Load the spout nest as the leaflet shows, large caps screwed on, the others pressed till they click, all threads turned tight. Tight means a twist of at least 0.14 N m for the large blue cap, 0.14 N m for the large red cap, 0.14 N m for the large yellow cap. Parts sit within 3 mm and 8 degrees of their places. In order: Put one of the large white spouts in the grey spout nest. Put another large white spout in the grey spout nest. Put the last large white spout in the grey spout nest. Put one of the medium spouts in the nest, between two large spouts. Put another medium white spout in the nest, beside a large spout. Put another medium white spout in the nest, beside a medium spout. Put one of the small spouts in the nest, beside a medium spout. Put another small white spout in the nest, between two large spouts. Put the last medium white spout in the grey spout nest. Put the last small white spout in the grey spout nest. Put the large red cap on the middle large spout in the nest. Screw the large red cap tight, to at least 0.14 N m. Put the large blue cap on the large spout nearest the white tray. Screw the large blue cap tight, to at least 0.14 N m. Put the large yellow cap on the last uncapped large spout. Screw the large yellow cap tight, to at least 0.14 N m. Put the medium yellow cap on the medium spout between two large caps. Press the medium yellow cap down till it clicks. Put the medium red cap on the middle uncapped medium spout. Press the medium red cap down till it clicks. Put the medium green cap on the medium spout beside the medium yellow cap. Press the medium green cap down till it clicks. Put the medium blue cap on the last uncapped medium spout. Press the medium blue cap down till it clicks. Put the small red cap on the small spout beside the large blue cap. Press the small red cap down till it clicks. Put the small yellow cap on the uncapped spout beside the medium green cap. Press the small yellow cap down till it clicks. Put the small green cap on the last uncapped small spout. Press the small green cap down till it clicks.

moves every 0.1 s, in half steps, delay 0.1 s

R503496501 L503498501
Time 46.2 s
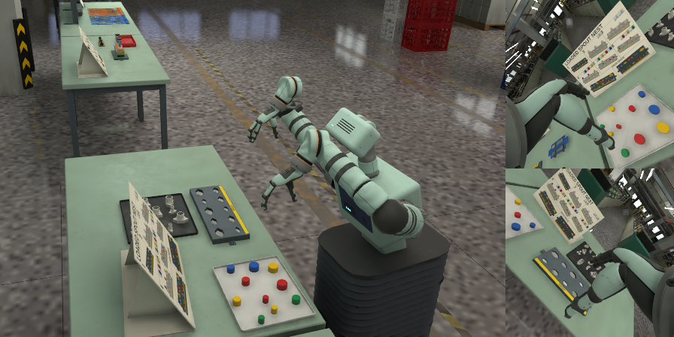C527 R519684681500600500409500457080t513490603i518589604m503590605e542680754 L528690575500600500590500543081t513510603i518411604m503410605e598674536

B502497499
R504498498 L504496498 B507488496
B514476492
B520465489
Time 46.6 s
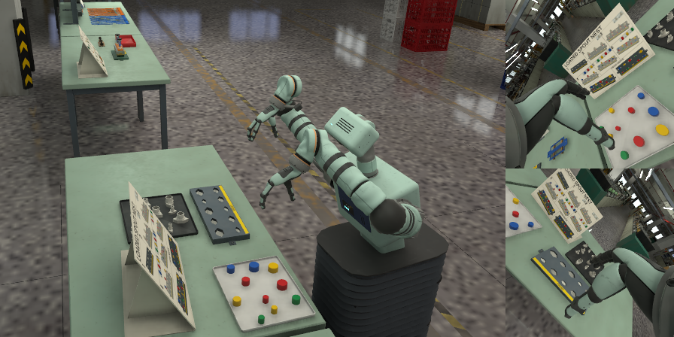C527 R516684684499600501409500459080t513490603i518589604m503590605e537680759 L524689579500600501591500541081t513510603i518411604m503410605e591674540

B525457487
B528451485
R503496503 B529449483
B529449483
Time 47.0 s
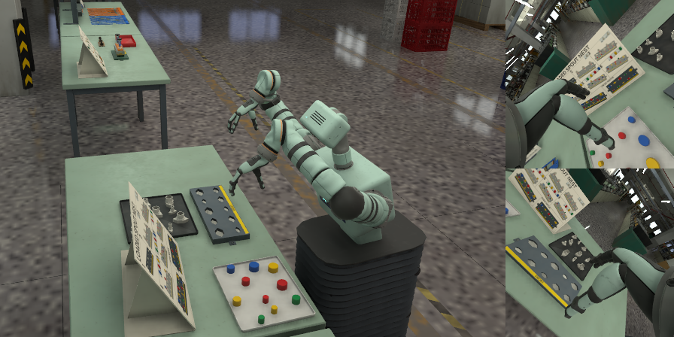C527 R495685705500600500407500463080t513490603i518589604m503590605e523680777 L498690600501600500593499537081t513510603i518411604m503410605e566674556

B527452484
B524458487
B520466489
B513477492
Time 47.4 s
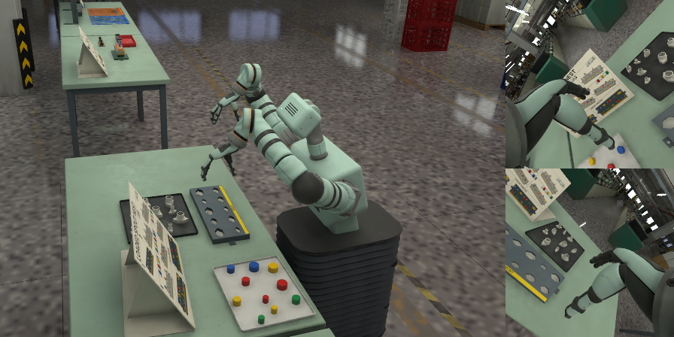C527 R480685725501600500406500467080t513490603i518589604m503590605e510680794 L478690619501600500594500533081t513510603i518411604m503410605e545673571

B506489496
hold
hold
hold
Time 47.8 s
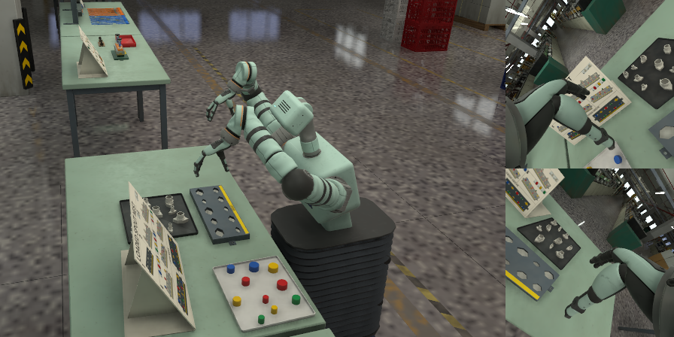C527 R479684726500600500405500467080t513490603i518589604m503590605e508679797 L477689620500600500595500533081t513510603i518411604m503410605e542673573

hold
hold
hold
hold
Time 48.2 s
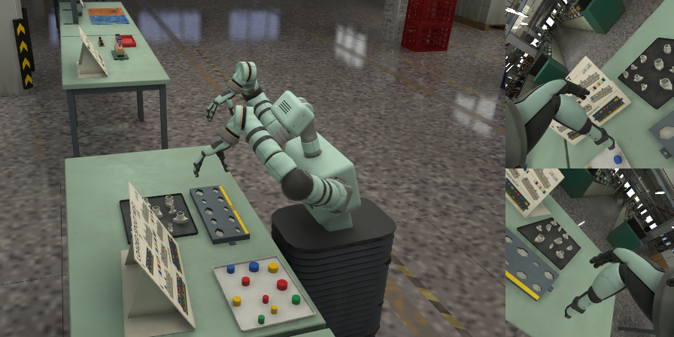C527 R478685727500600500405500468080t513490603i518589604m503590605e509680797 L476690621501600500595500533081t513510603i518411604m503410605e541674574

R499504492500498500500t500501500i500499500m500499500
R488516488500496500500t500506501i500494501m500493500
R474536479500490500500t500511501i500489501m500488500
R461552469500486500500t500515501i500486501m500488500
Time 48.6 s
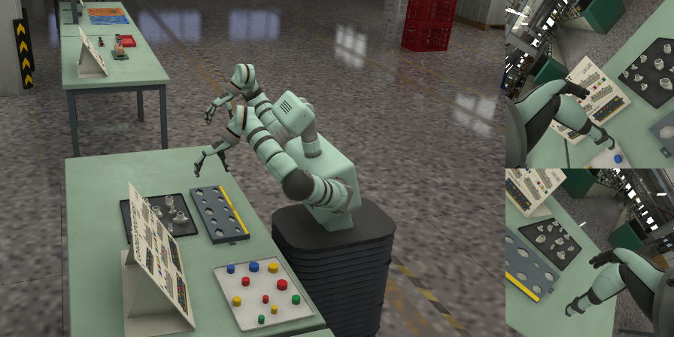C527 R475689724501600500407501464075t513495604i518583605m503583605e508681797 L476690621500600500595500533081t513510603i518411604m503410605e541674574

R449566461501484502500t500512500i500489500m500488500
R444576454499482503500t500509500i500495500m500497500
R442580450498480501500t500501500i500500499m500499500
R440580451498478501500t500505500i500498500m500498500
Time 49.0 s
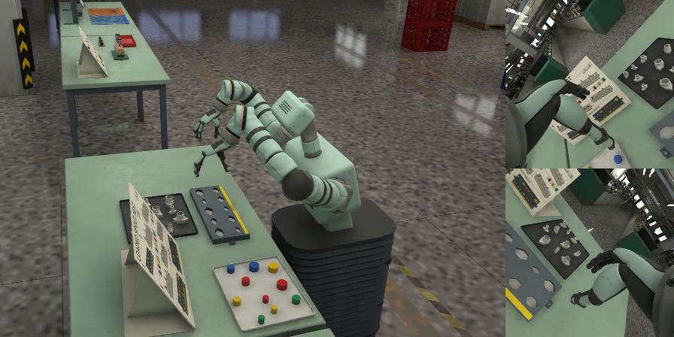C527 R462706714501600501413501451054t513507605i518573605m503575605e502683794 L476690621500600500595500533081t513510603i518411604m503410605e541673574

R439580452497480503500t500499500i500499500
R441580453497480503500
R441580453499480503500t500498500e452514464
R440580451499480503500e450516458
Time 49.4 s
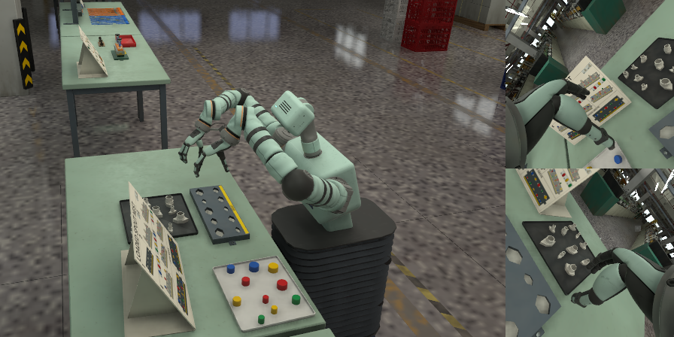C527 R448725704501600501421501438052t513507605i518572605m503572605e493685788 L476690621500600500595500533081t513510603i518411604m503410605e541673574

R440580451499480503500
R441580453499480503500
R449572461499484503500
R461562469498488501500
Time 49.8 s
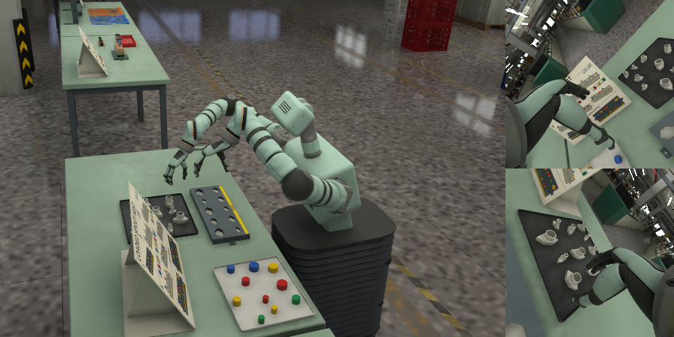C527 R435743694501600501431501428052t513507605i518572605m503572605e482691778 L476690621500600500595500533081t513510603i518411604m503410605e541674574

R476544480496492502500
R489528489497496503500
R496512495499498503500
hold
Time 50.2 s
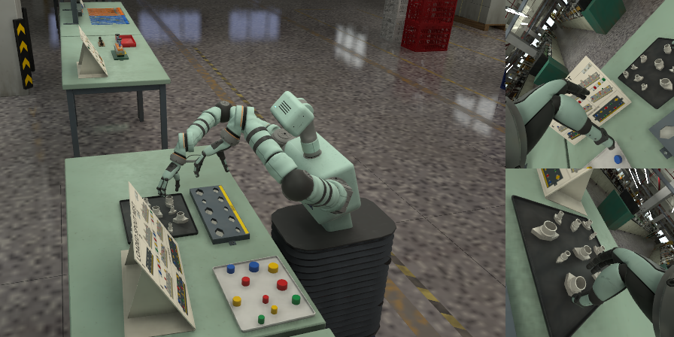C527 R431750691500600500434500425052t513507605i518572605m503572605e478695775 L476690621500600500595500533081t513510603i518411604m503410605e541673574

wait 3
R503496501
R503492501
hold
hold
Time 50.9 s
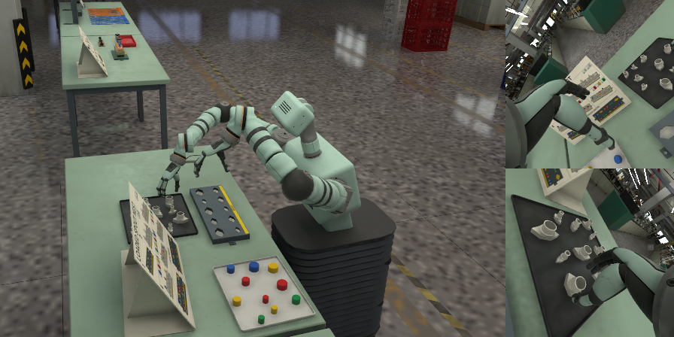C527 R431750691500600500434500425052t513507605i518572605m503572605e479695775 L476690621500600500595500533081t513510603i518411604m503410605e541673574

hold
R500510500t500505500i500495500m500495500
R498524501
R498528501i500495500m500495500
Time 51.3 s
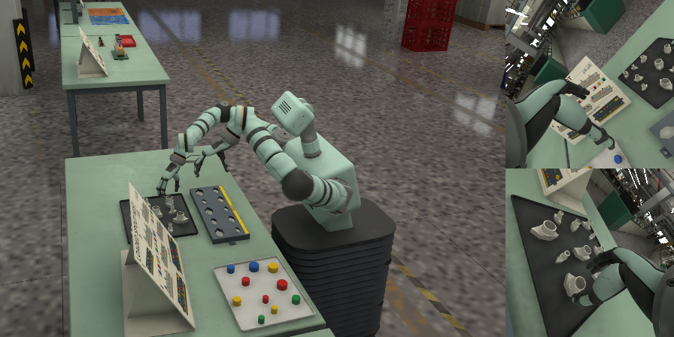C527 R430752691500600500434500425048t513509605i518570605m503570605e478697775 L476690621500600500595500533081t513510603i518411604m503410605e541674574

R502524499t500504500i500495500m500495500
R502512499t500504500i500495500m500495500
Rt500504500i500495500m500495500
Rt500504500i500495500m500495500
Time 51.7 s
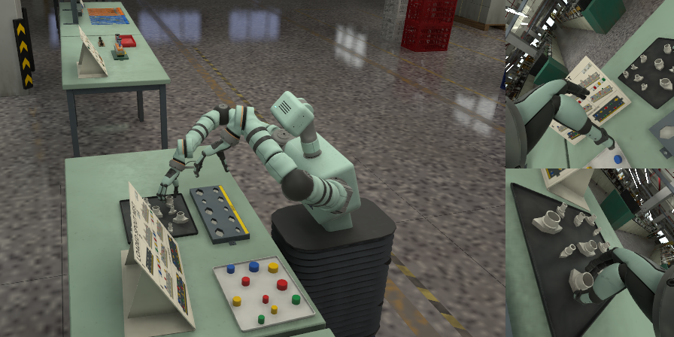C527 R430756691500600500434500425037t513513605i518564605m504564605e477698775 L476690621500600500595500533081t513510603i518411604m503410605e541673574

Rt500504500i500495500m500495500
Rt500504500i500495500m500495500
Rt500505500i500495500m500495500
Rt500505500i500495500m500495500
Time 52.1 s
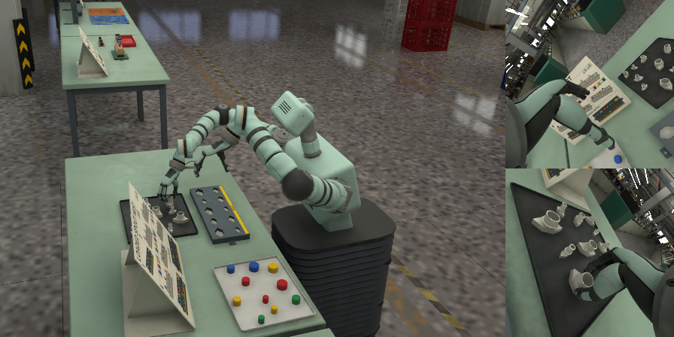C527 R430756691500600500434500425027t513518605i518558605m504558605e477698775 L476690621500600500595500533081t513510603i518411604m503410605e541673574

Rt500505500i500495500m500495500
Rt500503500i500494500m500495500
Rt500503499i500498499m500499499
Rt500508498i500496499m500499499
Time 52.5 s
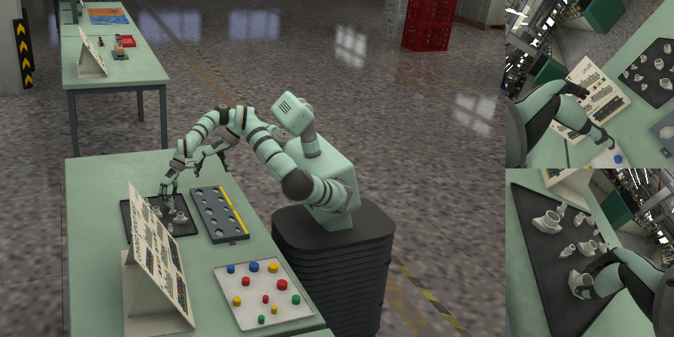C527 R430756691500600500434500425021t513520605i518553606m504553606e477698775 L476690621500600500595500533081t513510603i518411604m503410605e541673574

R503496501t500509498
R504486500t500509498i500495499m500497499
R504470500
R507448501
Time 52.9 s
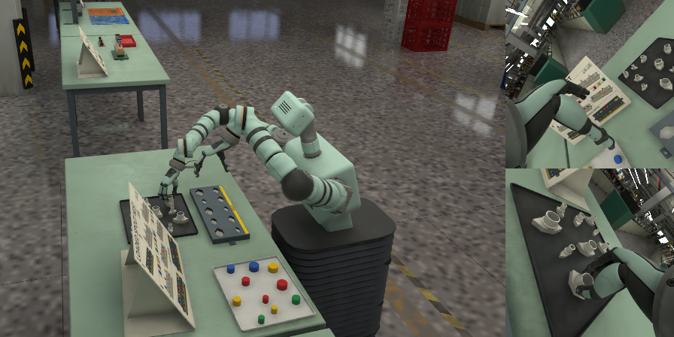C527 R430755691500600500434500425020t512521604i518554606m503554605e478697775 L476690621500600500595500533081t513510603i518411604m503410605e541673574

R516432508502500499500
R546442533502502499500
R574464553e551474559
R588484565500504500500
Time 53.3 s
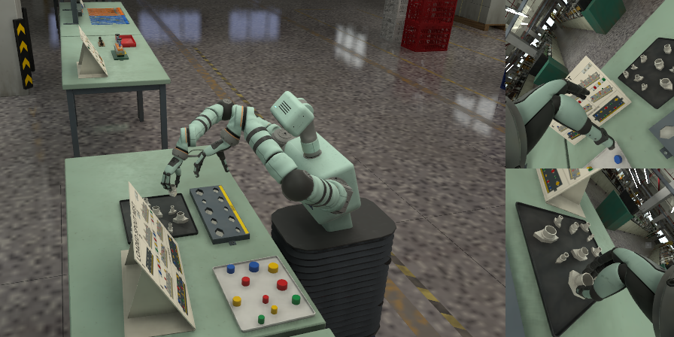C527 R437743696500600500434500425020t512522604i518554606m503554605e486691783 L476690621500600500595500533081t513510603i518411604m503410605e541674574

R590500564
R577518554501502497500
R561532542501502497500t502508499i499494498
R536532524501502497500
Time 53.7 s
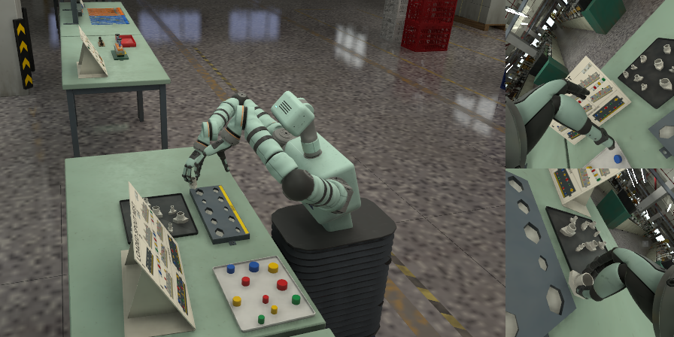C527 R455745709499600500432499427020t512522604i518554606m503554605e499691796 L476689621500600500595500533081t513510603i518411604m503410605e541674574

R516524508
R507514501 L502498499
hold
hold
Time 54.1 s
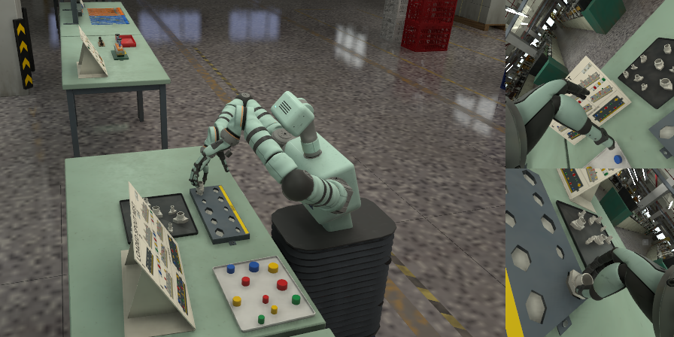C527 R458750711500600500431500427020t513521605i518553605m503554605e500692796 L476690621500600500595500533081t513510603i518411604m503410605e541674574

hold
R501502497501502497500
R498508496500506496500
R499512498
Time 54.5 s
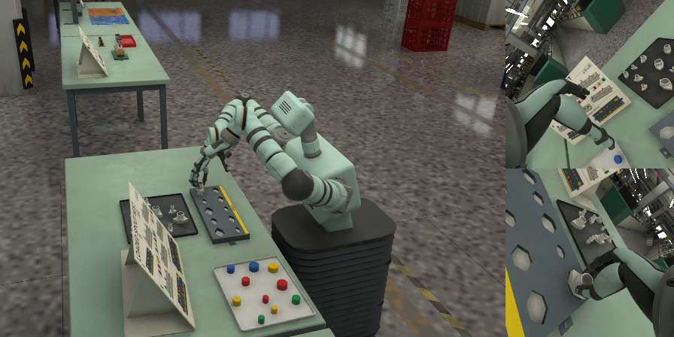C527 R458751711502600500430502429020t513521605i518553605m503554605e499692796 L476690621500600500595500533081t513510603i518411604m503410605e541674574

R502512499
R503512501
R503510501
R502504499
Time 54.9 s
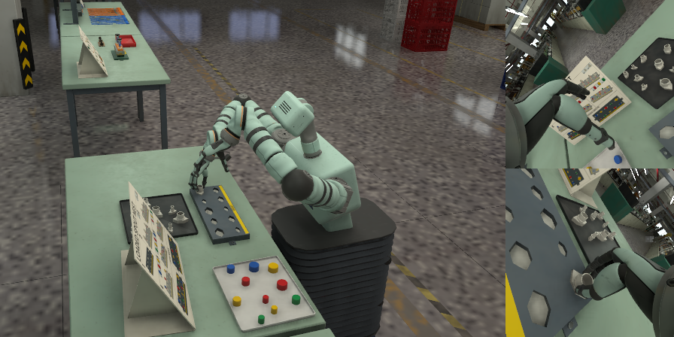C527 R458755711502600500429502429020t513521605i518553605m503554605e498693795 L476690621500600500595500533081t513510603i518411604m503410605e541674574

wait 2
Rt500506499i500496499m500498500
Rt500502500i500499500m500499500
Rt500499500i500501500m500501500
R502494499t500499500i500501500m500502500
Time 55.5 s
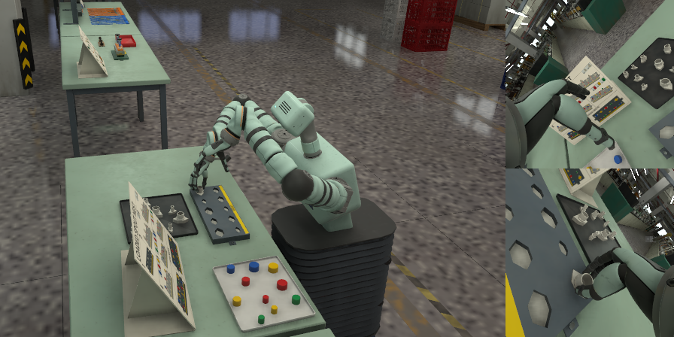C527 R458755711502600500430502429021t513520605i518554606m503554606e498693795 L476690621500600500595500533081t513510603i518411604m503410605e541674574

R504484500t500498500i500502500m500502500
R501472497t500498500i500503500m500503500
R486462482500498500500t500495500i500507500m500506500
R469458461500496500500t500491500i500511500m500511500
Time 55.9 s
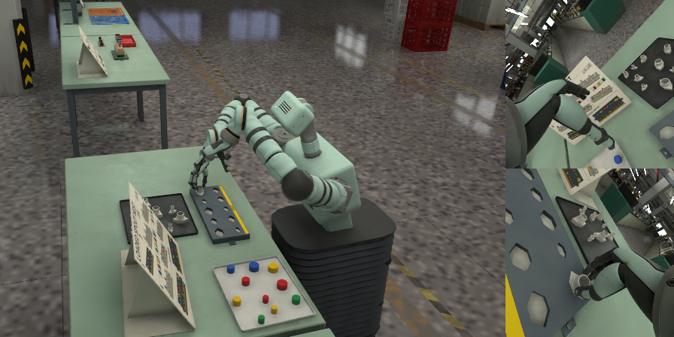C527 R457751710502600500430502429026t513518605i518557606m503556606e497692794 L476690621500600500595500533081t513510603i518411604m503410605e541674574

R448468439500494500500t500488499i500514499m500514499
R434482421499494503500t500492499e428500426
R428492415499494503500i500506500m500506500e429500415
R428496415499492503500
